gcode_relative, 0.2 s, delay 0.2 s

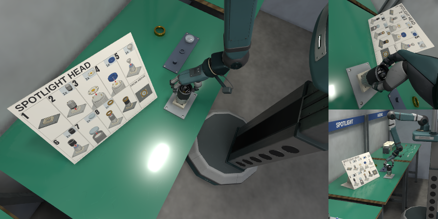R 392 146 113, 4 -5 -100, 89 45 1, 56, tips 15 11 124, 24 83 126, 6 82 125. Camera 345 534 757, 11 -39 -92, -89 -45 8

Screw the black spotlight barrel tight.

G91 G1 X-1.4 Y0.6 Z-0.7 A-9.8 B-10.8 C15.6 S56.5
